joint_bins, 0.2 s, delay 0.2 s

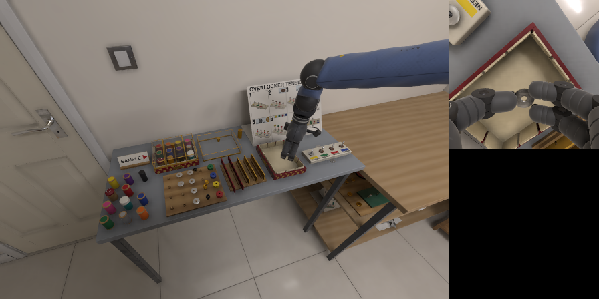R joints 109 40 -120 107 -69 9 -2, 745 -240 74, 0 1 -100, -92 39 1, 13, tips 0 -19 159, 15 14 160, -15 17 161. Torso joints 659. Base. Head 4 43. Camera 139 0 659, 72 6 -69, 7 -100 0

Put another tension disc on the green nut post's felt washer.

131 134 121 115 129 133 109 0 128 128 128 128 128 128 128 128 128 128 128 128 128 128 128
